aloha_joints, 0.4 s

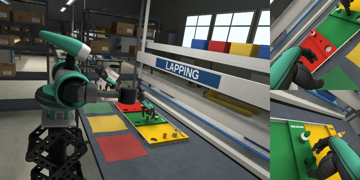R joints 94 15 -98 75 54 -90 107, 606 -65 919, 1 0 -100, 72 -69 0, 50, tips 14 14 124, 24 79 126, 6 79 126, -10 40 66, -21 39 59. L joints 71 90 -60 140 70 -66 44, 403 251 1012, -1 0 -100, -99 17 1, 54, tips 15 -12 125, 24 -81 126, 6 -81 125, -10 -40 66, -21 -39 60. Torso joints 263. Base. Camera -85 -1187 1491, 43 86 -27, 90 -41 11
[1.247, 1.572, -1.046, 2.435, 1.214, -1.151, 0.773, 0.57, 0.015, -0.012, 0.125, 0.024, -0.081, 0.126, 0.006, -0.081, 0.125, -0.010, -0.040, 0.066, -0.021, -0.039, 0.060, 1.634, 0.263, -1.716, 1.302, 0.943, -1.578, 1.863, 0.52, 0.014, 0.014, 0.124, 0.024, 0.079, 0.126, 0.006, 0.079, 0.126, -0.010, 0.040, 0.066, -0.021, 0.039, 0.059, 0.263, 0.000, 0.000, 0.000]

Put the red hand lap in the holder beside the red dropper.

[1.247, 1.571, -1.045, 2.436, 1.213, -1.152, 0.775, 0.57, 0.015, -0.011, 0.125, 0.024, -0.081, 0.126, 0.006, -0.081, 0.125, -0.010, -0.040, 0.066, -0.021, -0.039, 0.060, 1.692, 0.322, -1.665, 1.391, 0.972, -1.638, 1.817, 0.52, 0.015, 0.014, 0.124, 0.024, 0.078, 0.126, 0.006, 0.079, 0.125, -0.010, 0.040, 0.065, -0.021, 0.039, 0.060, 0.263, 0.000, 0.000, 0.000]
